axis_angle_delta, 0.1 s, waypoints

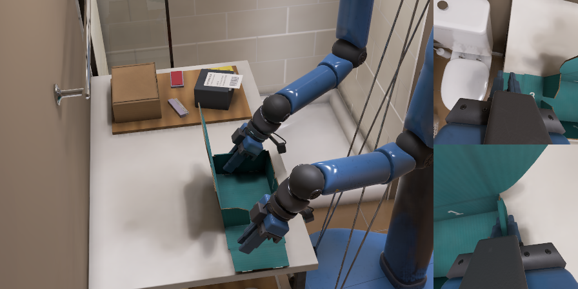R 487 -87 883, 59 -8 -81, -17 -98 -3, 13. L 558 265 958, 58 -11 -81, -18 -98 0, 14. Base. Camera 866 1162 2057, -20 -74 -64, -96 29 -3

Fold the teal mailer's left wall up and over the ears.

right position: 0.0 -0.1 -0.4; rotation: 0.99 -0.15 0.00 4.1; gripper: 0.0
left position: 0.2 2.0 -4.4; rotation: 0.78 0.18 0.59 0.3; gripper: 1.4
base: 0.0 0.0 0.0
